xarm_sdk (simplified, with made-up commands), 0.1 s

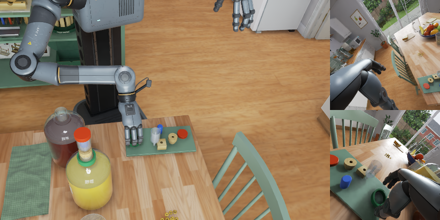R 569 -120 58, -1 0 -100, 97 -25 -1, 64, tips 17 7 124, 27 87 125, 6 87 125, -16 87 121. L 565 198 473, 0 0 -100, -100 0 0, 96, tips 17 13 122, 29 -106 123, 6 -107 125, -18 -107 121. Camera 1181 -431 939, -55 39 -73, 49 87 9
right.set_servo_cartesian([568.6, -120.5, 57.9, -179.7, -0.1, 75.6])
right.set_gripper_position(564)
right.move_thumb(17.0, 6.7, 123.9)
right.move_index(27.2, 87.1, 124.6)
right.move_middle(5.6, 86.9, 124.6)
right.move_ring(-16.2, 87.1, 121.2)
left.set_servo_cartesian([565.3, 198.1, 473.4, 180.0, 0.0, -90.0])
left.set_gripper_position(850)
left.move_thumb(16.8, 12.6, 122.0)
left.move_index(29.1, -106.0, 123.5)
left.move_middle(5.6, -106.9, 124.6)
left.move_ring(-18.0, -107.0, 121.0)

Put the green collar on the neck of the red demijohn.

right.set_servo_cartesian([570.7, -120.8, 54.7, -179.7, -0.1, 75.6])
right.set_gripper_position(533)
right.move_thumb(17.0, 8.8, 123.9)
right.move_index(27.2, 83.1, 124.6)
right.move_middle(5.6, 83.9, 124.6)
right.move_ring(-16.2, 84.1, 121.2)
left.set_servo_cartesian([565.3, 198.3, 473.4, 180.0, 0.0, -90.0])
